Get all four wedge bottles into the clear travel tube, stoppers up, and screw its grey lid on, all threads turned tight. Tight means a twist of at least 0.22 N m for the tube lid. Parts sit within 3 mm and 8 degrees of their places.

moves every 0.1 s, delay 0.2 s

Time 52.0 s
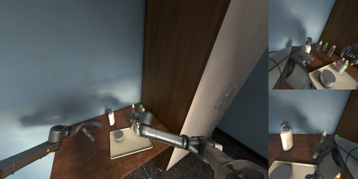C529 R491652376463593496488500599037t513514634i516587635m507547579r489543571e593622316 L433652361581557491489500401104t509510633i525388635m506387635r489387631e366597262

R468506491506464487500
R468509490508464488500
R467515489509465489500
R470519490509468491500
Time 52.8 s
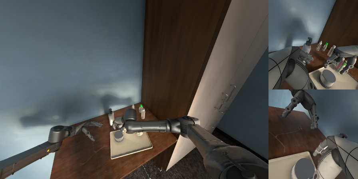C529 R470664369500600499415501553046t512508634i516593635m507547580r489543571e577608334 L433652361581557491489500401104t509510633i525388635m506387635r489387631e367597261

hold
hold
Re497512494
Re493529483
Re488539475
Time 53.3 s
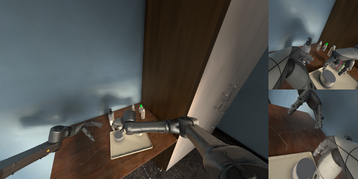C529 R469665369500600500414500551046t512508634i516593635m507547580r489543571e576610333 L433652361581557491489500401104t509510633i525388635m506387635r489387631e367597262

Re483541471
Re478540469
Re474538468
Re469535467
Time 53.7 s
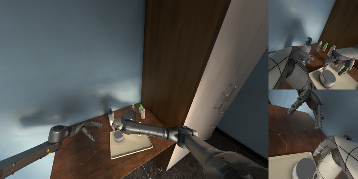C529 R469665369500600500414500551046t512508634i516593635m507547580r489543571e570627321 L433652361581557491489500401104t509510633i525388635m506387635r489387631e367597262

Re465531467
Re462526468
Re472516478
hold
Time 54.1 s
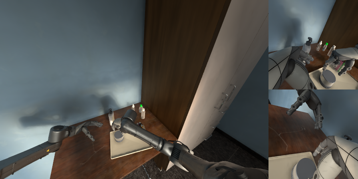C529 R469665369500600499414500551046t512508634i516593635m507547580r489543571e557641307 L433652361581557491489500401104t509510633i525388635m506387635r489387631e367597262

hold
R501499500
hold
hold
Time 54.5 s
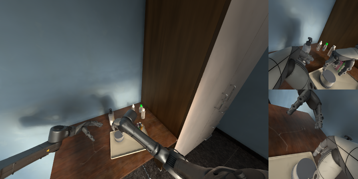C529 R469665369500600500414500551046t512508634i516593635m507547580r489543571e554642304 L433652361581557491489500401104t509510633i525388635m506387635r489387631e367597262

Rt500498501i501504501m499500506r500500502
Rt499492501i504510501m498506525r500499517
Rt498486500i506515500m498531547r499515545
Rt498485498i504512499m501556545r498547556
Ri503507499m502552527r500562539
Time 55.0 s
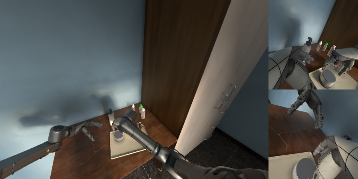C529 R469665369500600500414500551056t511503635i519602636m505548598r489541583e554642304 L433652361581557491489500401104t509510633i525388635m506387635r489387631e367597262

Ri503503499m500530507r501553514
Rm500516501r501527500
Rr500512499
Rm500506500r500504499
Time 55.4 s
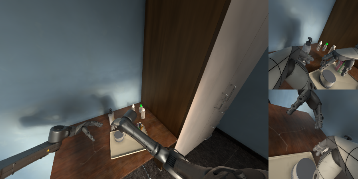C529 R469665369500600500414500551102t509490633i524612635m507605635r489606633e554642304 L433652361581557491489500401104t509510633i525388635m506387635r489387631e367597262

hold
R501501499t501507501i500494501m500496500r500497500
R501504499t502510501i500491501m500493500r500493500
R501507500t501507501i500489501m500490500r500490500
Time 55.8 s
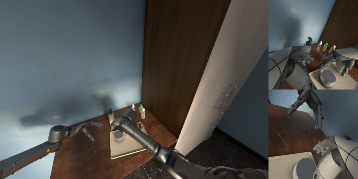C529 R469665369500600500414500551103t509492633i525611635m506611635r489612631e554642304 L433652361581557491489500401104t509510633i525388635m506387635r489387631e367597262

R501511500t501505500i500496500m500490500r500490500
R502514499t501504500i500497500m500495500r500496500
R501515499t500502500i500501500m500501500r500497500
R501514499t500508501i500496500m500498500
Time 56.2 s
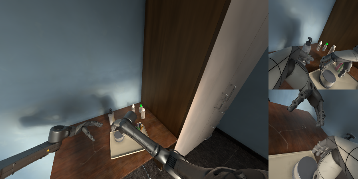C529 R469670369500600500414500551083t511501634i525601636m506600635r489601631e555643303 L433652361581557491489500401104t509510633i525388635m506387635r489387631e367597262

R501512499t500501500i500501500m500498500r500499500
R501509499t501503500i500497500m500494500r500497500
R501506500t501504500i500495500m500493500r500493500
R501504500t501508500i500491500m500490500r500490500
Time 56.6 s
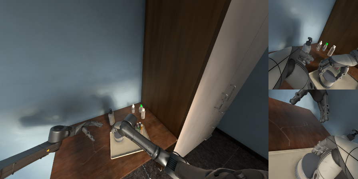C529 R469675369500600500414500551078t511505634i525600636m506598635r489599631e555644301 L433652361581557491489500401104t509510633i525388635m506387635r489387631e367597262

Rt501508500i500490500m500495500r500495500
Rt500506500i500499500m500498500r500498500
Rt501522498i499493500m500494499
Rt502536494i499485499m500489498
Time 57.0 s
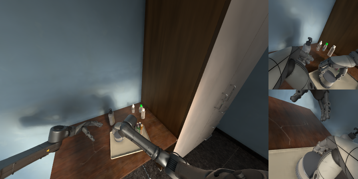C529 R469676370500600500414500551069t512508634i525593636m506593636r489591631e555644301 L433652361581557491489500401104t509510633i525388635m506387635r489387631e367597262

R501492499500499500500t502537493i499482499m500487498 Lt500497501i500503501m500503500r500503500
R502477500500498500500t503538492i499478497m500483497r500499500 Lt501493501i500507501m500507500r500507500
R507463502500491500500t503538492i498477497m500482497r500496500 L510501502500499499500t502490500i500510500m500510500r500510500
R513457503500479500500t502538492 L525505507500498498500t500496501i500501500m500501500r500505500
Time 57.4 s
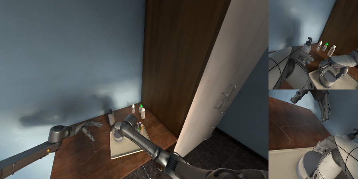C529 R469672370500600500413500549066t512511634i525593636m507594635r489591631e555643302 L433652361581557491489500401100t509507634i525391636m506391635r489390631e367597262

R519459505500469500500t502536493i498479498e520471538 L543510513500495496500t500484501i500507501m500505500r500504500
R524464508499465500500t502533494i498481498m500484498e520467539 L557514518500491494500t500500499i500501500m500503500
R528472509499464500500t501531495i499482499m500485498e518465537 L565517520500489493500
R530478509499463500500t501529495i499484499e515465533 L567519519501487491500t499506499i500496499
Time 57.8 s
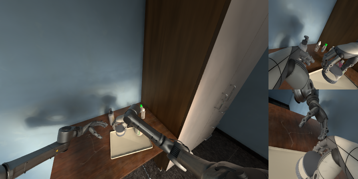C529 R476656372501600501401500512066t512511634i525593636m507594635r489588631e563633316 L449656367585552496496500400079t511494635i525399637m506398635r489397631e375605266

R531483509499462500500t501528496m500486498e509466530 L567520518501486491500t500487501i500507501m500505500
R532486510499463500500t501527496i498485499 L566521516501487491500t500499500i500501500m501500500
R533490511499463500500t501527496 L566522516502488492500m500499500
R534494511499463500500t501527496r500499500e500464525 L567523516502490494500t499507499i500497499
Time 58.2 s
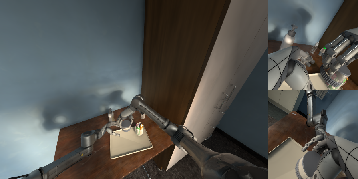C529 R489649376500600501409501459067t512511634i525593636m507594635r489588631e569619328 L477664375591541512513500401075t511492635i525401637m507401635r489398631e397625268

R536496511499464500500t501528496i499484499e504457526 L562522514501493496500
R539498512499465499500t501529496e506452526 L553519511
R537499512500470499500t501530495i498483499e504458521 L540514508t501497500i500502500m500504500r500504500
R531500510500479499500t501530495e502469514 L527509505t501493500i500505500m500507500r500507500
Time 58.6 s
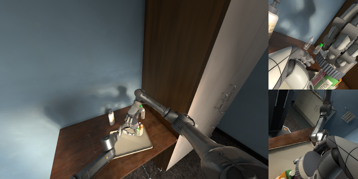C529 R504648380500600500443500418067t512511634i526593636m507594635r489588631e572603338 L503674382592534521522500402084t510499634i525398636m506399635r489398631e429638269

R520500506500488500500t501530495e500482508 L515504502t502490500i500508500m500510500r500510500
R509499501500495500500t501531495m499485498e498493504 L506501500500499500500t502489500i500510500m500510500r500510500
Rt501532495i499482499e496497503 Lt501495500i500511500m500511500r500510500
R499499499500500499500t501531495m500485498r500495499 Lt500503500i500511500m500500499r500505500
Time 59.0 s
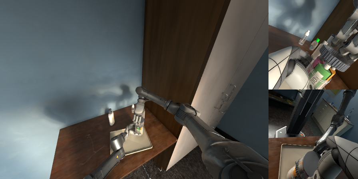C530 R513649383499600500462500408067t512511634i525593636m507594635r489588632e574594341 L511676384591534522523500403067t512490634i525407636m506408635r489408631e439638270

R499499499t501531495 L500499499t500492500i500501500m500502500r500501500
Rt501532495 Lt502474497i499506499m500504499r500502500
Rt501532494i498483498 Lt504459492i499513498m500510498r500505499
Rt501532494r500497500 Lt503460492i499518498m500512498
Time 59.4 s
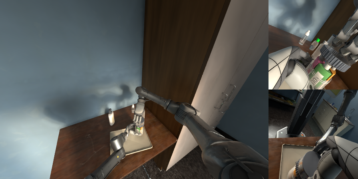C529 R513649384500600500462500408067t512510634i525592636m507593635r489586631e574594342 L511677384591534522523500403063t512490634i525411636m506410635r489411631e440638270

Rt501532494 Lt504460491i499522497m500516497
R499499498t501532495r501498500 L498498499t503460491
Rt501531495i499485499m500487498 Lt503460490
Rt500529496 Lt504459490
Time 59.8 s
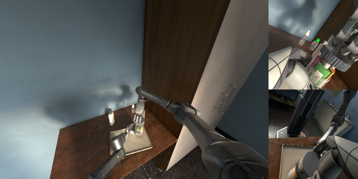C530 R513649383500600500462500408067t512510634i525592636m507593636r489586631e574594342 L511677384591534522523500403061t512488634i525412636m507410635r489411631e440638270

Rt500528496i499486499r500498500 Lt504459490i498520497
Rt500527496i498487499m500488498 Lt503459490
R499499498t500527496 Lt503459490
R498500499500500498500t500526496 Lt503460490
R497502501500500497500t500527496e490494504 Lt503459490
R497504501t500528496e492493504 Lt503460490
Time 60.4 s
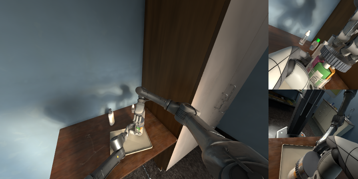C530 R513649383501600500462500408067t512510634i525592636m507593635r489586631e573594342 L511677384591534522523500403061t512488634i525412636m507410635r489411631e440638270

R499507499t500528496i499486499e495496503 Lt503460490
R500511498t500529496e495501501 Lt503459490
R500514498t500529496 Lt503459490
R500513498t500528496 Lt503460490
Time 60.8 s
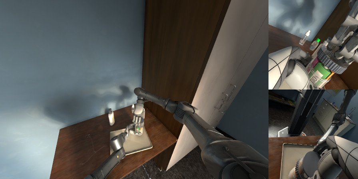C530 R513652384503600500462501408067t512510634i525592636m507593635r489586631e572592343 L511676384591534522523500403061t512488634i525412636m507410635r489411631e440638270

R500511498t500528496 Lt503460490
R500508499501500500500t500528496 Lt503460490
R499506499t500528496 Lt503460490
R499505498t500528496 Lt503460491
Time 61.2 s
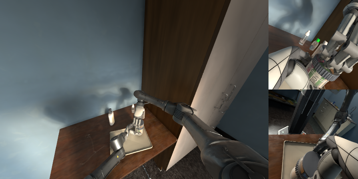C530 R513658384503600500462501408067t512510634i525592636m507593635r489586631e571594342 L511676384591534522523500403061t512488634i525412636m507410635r489411631e440638270

R499506498t500528496r500499500 Lt503460491
R499507498t500528496 Lt503460491
R499507499t500528496 Lt503460491
R499507499t500528496i498487499 Lt503461491
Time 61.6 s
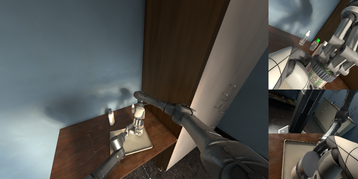C529 R513659384502600500462501408067t512509634i525591635m507592634r489586631e570595342 L511676384591534522523500403061t512488634i525412636m507410635r489411631e440638271

Rt500528496 Lt503461491
Rt500528497 Lt503461491
Rt500528497 Lt503461491
R501499498500502500500t500528496 Lt503461491
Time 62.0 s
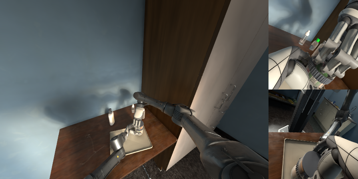C529 R512661384502600500462501408067t512510634i525592635m507593635r489586632e569596342 L511676384591534522523500403061t512488634i525412636m507410635r489411631e440638270

R501499498500511500500t500528496 Lt503461491
R501500498500523500500t500531495i499485499m500487498r501498499 Lt503461491
R501500497501535500500t500531495i499484499 Lt503461491
R501500497500544500500t500531495 Lt503461491
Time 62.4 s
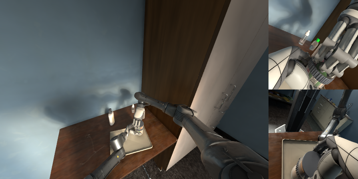C530 R513661384503600500447501415067t512510634i525592635m507593635r489586631e574597340 L511676384591534522523500403061t512488634i525412636m507410635r489411631e440638270

R500500497500549500500t500531495r500497500 Lt503461491
R500500497500550500500t500531495e543509476 Lt503461491
R500500497501550501500t500530495i498485499 Lt503461491
R500500497501550501500t500530496r500498500 Lt502461491i499519497
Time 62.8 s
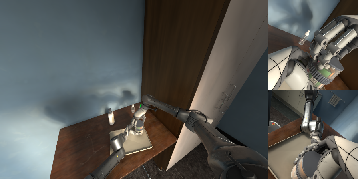C529 R512661384503600498405502468067t512510634i526592635m507593635r489586631e591601332 L511676384591534522523500403061t512488634i525412636m507410635r489412631e440638270

R499500496500549501500t500529496 Lt502461491
R498500497500549500500t500529496e513525474 Lt502461491
R498500497501549500500t499528496i498486499 Lt502461491
R498500497501549500500t499528496 Lt502461491i498519497m499514497
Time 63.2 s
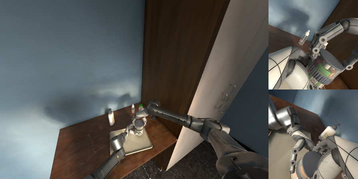C529 R512661383501600497408502539067t512510634i525592635m507593635r489586631e602608321 L511677384591534522523500403061t512488634i525412635m507410635r489412631e440638270

R497500498501550500500t499528496m500487499 Lt502461491
R497500498501550500500t499528496 Lt502461491
R498500498501550500500t499528496 Lt502461491
R498500499500550499500t499528496 Lt502461491
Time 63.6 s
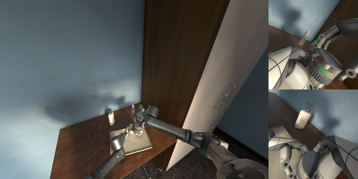C529 R511661384498600498457501590067t512510634i525592635m507593635r489586631e595625312 L510677384591534522523500403061t512488634i525412635m506410635r489412631e440638270

R498500499500550499500t499528496 Lt502460491
R498500499500548499500t499521498i499489500m500490499 Lt502460491
R498500499500540499500t500507500i500496500m500497500r500499500 Lt502460491
R498500499500531499500t500499500i500501500m500501500r500501500 Lt502461491
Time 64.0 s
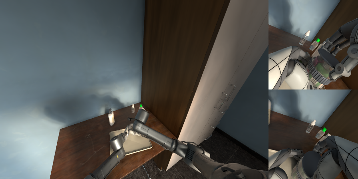C529 R511662384496600500527502596067t512510634i525592635m507593635r489586631e574637309 L511677384591534522523500403061t512488634i525412635m506410635r489412631e440638271

R499500499500518499500 Lt502461491
R499500499500507499500i500501500m500501500r500501500 Lt502460491
R499499499500503499500t500499500i500501500m500501500r500501500 Lt502460491
R499499498500500500500t500498500i500503500m500503500r500504500 Lt502460491
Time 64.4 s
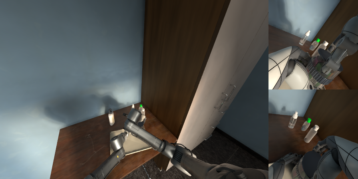C529 R511662384497600501554501584071t512508634i525594635m507595635r489588631e564639309 L511677384591534522523500403061t512488634i525412635m506410635r489412631e440638271

R499499498500490500500t499493500i499507500m500507500r500510500e513497503 Lt502460491
R500499498500478500500t499494500m500507500r500513500 Lt502460491
R501498498500465500500t499497500i500503500m500503500r500509500 Lt502461491
R501498497500455500500i500499500m500499500r500503500e550484501 Lt502461491
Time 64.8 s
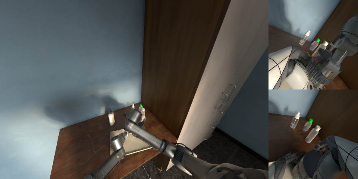C529 R511662384497600500541501591083t511502634i525600635m507602635r489597632e569637309 L511676384591534522523500403061t512488634i525412635m506410635r489412631e440638270

R501498497500451500500 Lt502460491
R501498498500450501500m500498500 Lt502460491
R501498498500450501500 Lt502460491
R501497498500450501500 Lt501460491
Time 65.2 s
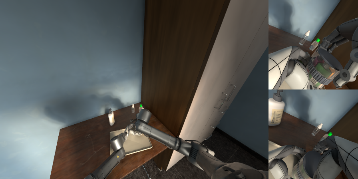C529 R511662383499600498474502596082t511502634i525600635m507601635r489601632e589629310 L511677384591534522523500403061t512488634i525412635m506410635r489412631e440638271

R501497498500450501500 Lt501460491
R501498499499451502500 Lt501460491
R501497500499451502500 Lt501460491
R502497500500451501500 Lt501460491
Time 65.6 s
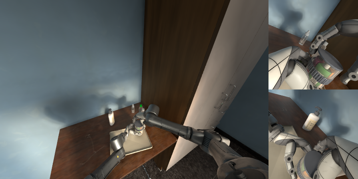C529 R511662383501600497416503554082t511502634i525600635m507600635r489601632e602612318 L511677384591534522523500403061t512488634i525412635m506410635r489412631e440638270

R501496500500450501500e480476528 Lt501460491
R500496500499450501500 Lt501460491
R499497500499450501500 Lt501460491m501515497
R499497500499450500500 Lt501460491
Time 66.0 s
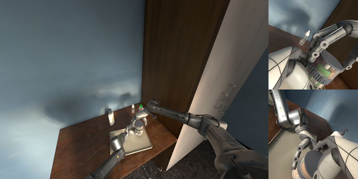C529 R512662383502600498401502484082t511502634i525600635m507600635r489601632e596601329 L511677384591534522523500403061t512488634i525412635m506410635r489412631e440638270

R499497500499450500500 Lt501460491
R499497500500452500500t500502500i500498500m500498500r500499500 Lt501461491
R499497500500460499500t501505500i500495500m500495500r500496500 Lt501461491
R499497500500470499500t501508500i500492500m500492500r500492500 Lt501461491
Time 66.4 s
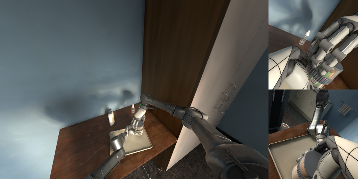C530 R513662384502600500437501422081t511502634i525599635m507600635r489600632e578597339 L511677384591534522524500403061t512488634i525412635m507410635r489412631e440638270

R499497499500483499500t502510500i500495500m500490500r500490500 Lt501461491
R500498498500495499500t501504500i501500500m500501500r500496500 Lt501461491
Rt500506500i500496500m500499500r500496500 Lt501461491
R500499498500503500500t501521499i499487500m500494499 Lt501461491m499514497
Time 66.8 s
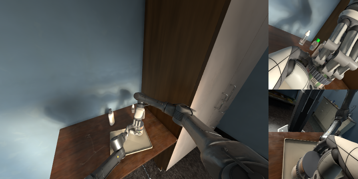C530 R513662384502600500461501408070t512509634i525594635m507594636r489591632e570595342 L511677384591534522524500403061t512488634i525412635m507410635r489412631e440638270

R499499498500512500500t502534494i499479498m500487498 Lt501461491
R499499498500523499500t503539493i498477498m500487498 Lt501461491
R500499497500535500500t503539492i498475497m500485498r500499500e531505490 Lt501461491
R501499497500545500500t503539492r500498500 Lt501461491
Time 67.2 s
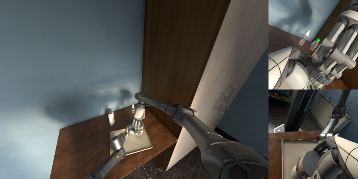C530 R513662384503600500445502416067t512511634i525593635m507594635r489589632e574597340 L511677384591534522523500403061t512488634i525412635m506410635r489412631e440638270

R501499497500549501500t503538492i498476497 Lt501461491
R500499497501549501500t502535493i498477498m500486498 Lt501461491r501506500
R499499497501549501500t502533494i498479498m500487498 Lt500461491
R499499497500549501500t502530494i498480498m500488498 Lt500461491
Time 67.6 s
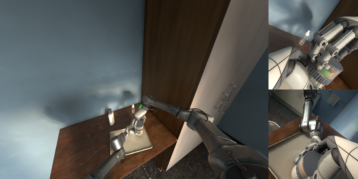C529 R512662384503600498405502469066t512511634i525593635m507594635r489588632e592599332 L511677384591534522523500403061t512488634i525412635m506410635r489412631e440638270

R499499497500549501500t501529495i498481498 Lt500461491
R498499497501549501500t501528496e515524475 Lt500461491
R497499497501549500500t501526496i499482499m500489499 Lt500461491
R497499497501549500500t501526497r500496499 Lt500461491
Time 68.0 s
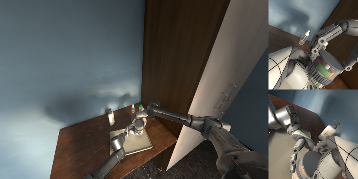C529 R512662383501600497408502540067t512511634i525593635m507594635r489588632e603605322 L511677384591534522523500403061t512488634i525412635m506410635r489412631e440638270

R497499498501549500500t501525497i499483499 Lt500461491
R497499499501549500500t501525497 Lt500460491m500514497
R498499499501549500500t501528496i498482499 Lt500460491
R498499499501549499500t501531494i498480498m500488498 Lt500461491
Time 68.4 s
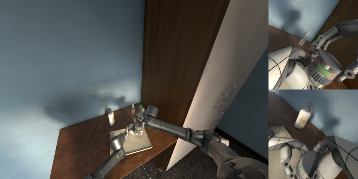C529 R511662383498600497458502591067t512510634i526593635m507594635r488586631e596622313 L510676384591534522523500403061t512489634i525412635m506411635r489412631e439638270

R498499499501550499500t502533494i498479498 Lt500461491r500506500
R498499499500548499500t501525497i498484499m500491499r500498500 Lt500461491
R498498499500540499500t500508500i499495500m500497500r500499500 Lt500461491
R498498499500530499500t500499500i500501500m500501500r500501500 Lt500461491r500506499
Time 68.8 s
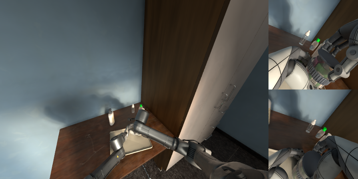C529 R511662384496600499528502596067t512511634i526593635m507594635r488586631e576635310 L511677384591534522523500403061t512488634i525412635m507410635r489412632e440638271

R499498499500517499500 Lt500460491
R499499499i500501500m500501500r500501500 Lt500461491
Rt500499500i500501500m500501500r500501500 Lt500461491
Rt500498500i500503500m500503500r500504500 Lt500461491
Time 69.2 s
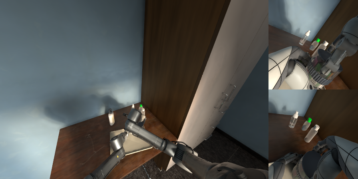C529 R511662384497600500553502585071t512508634i526595635m507596635r488587631e566637310 L511677384591534522523500403061t512488634i525412635m507410635r489412631e440638271

Rt499492500i500507500m500507500r500510500 Lt500461491
R499498498501496500500t499494500i499505500m500506500r500512500 Lt500461491
R500498498501486500500i499502500m500502500r500508500 Lt500461491
R501499498500474500500i499499500m499498500e531491502 Lt500460491
